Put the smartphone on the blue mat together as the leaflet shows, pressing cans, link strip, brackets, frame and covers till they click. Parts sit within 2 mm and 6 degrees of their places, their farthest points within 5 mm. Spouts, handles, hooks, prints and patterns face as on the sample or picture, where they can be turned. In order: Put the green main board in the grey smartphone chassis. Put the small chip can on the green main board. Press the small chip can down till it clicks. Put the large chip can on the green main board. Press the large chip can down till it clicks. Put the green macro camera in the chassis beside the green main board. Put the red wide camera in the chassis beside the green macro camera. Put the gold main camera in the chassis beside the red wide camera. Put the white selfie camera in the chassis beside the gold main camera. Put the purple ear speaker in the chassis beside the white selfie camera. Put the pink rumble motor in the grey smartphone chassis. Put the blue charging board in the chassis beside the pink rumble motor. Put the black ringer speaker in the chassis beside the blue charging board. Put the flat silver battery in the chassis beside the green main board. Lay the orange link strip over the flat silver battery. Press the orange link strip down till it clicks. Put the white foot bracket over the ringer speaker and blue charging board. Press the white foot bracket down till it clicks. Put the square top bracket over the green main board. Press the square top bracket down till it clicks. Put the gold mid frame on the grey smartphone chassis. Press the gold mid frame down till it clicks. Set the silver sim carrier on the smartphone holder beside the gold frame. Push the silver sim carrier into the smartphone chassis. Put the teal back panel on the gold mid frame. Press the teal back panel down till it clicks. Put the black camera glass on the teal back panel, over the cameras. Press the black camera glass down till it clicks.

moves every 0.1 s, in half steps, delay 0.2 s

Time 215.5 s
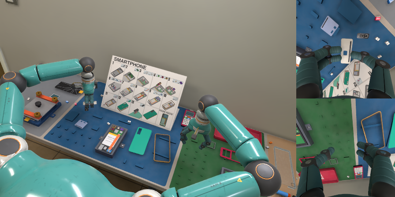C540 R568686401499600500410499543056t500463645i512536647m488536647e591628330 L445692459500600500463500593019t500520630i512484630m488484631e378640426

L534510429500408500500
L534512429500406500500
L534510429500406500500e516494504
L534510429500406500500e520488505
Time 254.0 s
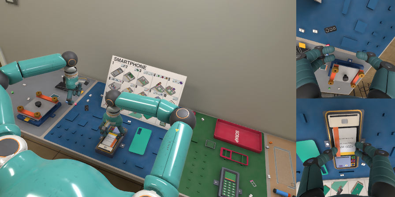C540 R478705421497600499406497533040t500472644i512529646m488529646e544635386 L424688464500600497493497400047t500533630i512468631m488468631e365634419

Rt500501502i500497501m500497501
Rt500502502i500496501m500497501
Rt500504500i500495500m500496500
Rt500505500i500495500m500495500
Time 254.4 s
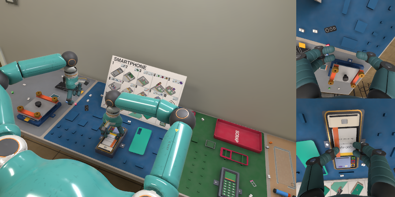C540 R478705421497600499406497533032t500476645i512525647m488525646e544635386 L424688464500600497493497400047t500533630i512468631m488468631e365634419

Rt500505500i500495500m500495500
Rt500505500i500495500m500495500
Rt500505500i500495500m500495500
Rt500505500i500495500m500495500
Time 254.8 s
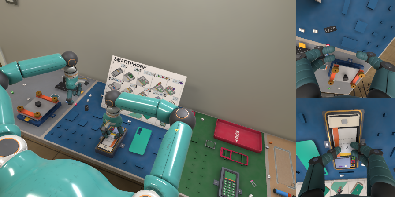C540 R478705421497600499406497533019t500482646i512518647m488519646e544635386 L424688464500600497493497400047t500533630i512468631m488468631e365634419

Rt500505500i500495500m500495500
Rt500505500i500495500m500495500
Rt500505500i500495500m500495500
Rt500505500i500495500m500495500
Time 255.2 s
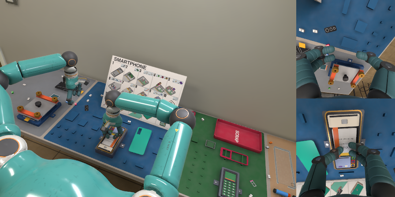C540 R478705421497600499406497533008t500488646i512512647m488513647e544635386 L424688464500600497493497400047t500533630i512468631m488468631e365634419

Rt500493500i500505500m500504500
R500496500t500483500i500515500m500514500
R500490500t500476500i500523500m500523500
R500488500t500477500i500524500m500524500
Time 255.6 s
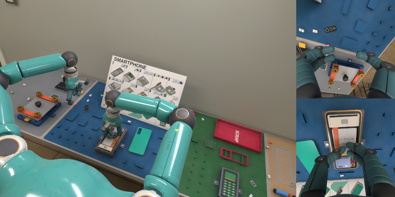C540 R478705421497600499406497533007t500488646i512512647m488512647e544635386 L424688464500600497493497400047t500533630i512468631m488468631e365634419

R500492500
R500496500
Rm500503500
Ri500501500
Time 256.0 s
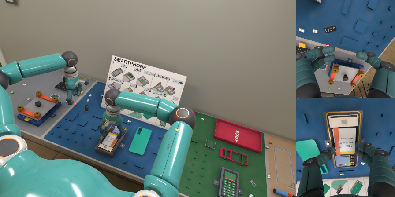C540 R478703421497600499406497533056t500463646i512536647m488536647e544634385 L424688464500600497493497400047t500533630i512468631m488468631e365634419

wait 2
R500506500501500498500i500499500m500499500
R500512500502502497500
R498516499
R498516499
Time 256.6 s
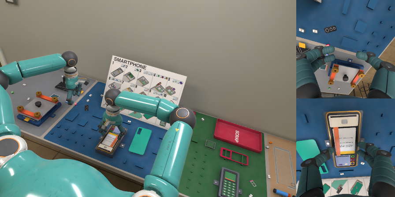C540 R478704421498600500406498533059t500461646i512538647m488538647e543634386 L424688464500600497493497400047t500533630i512468631m488468631e365634419

R500518500t500501500
R500522500
R500528500
R503534499
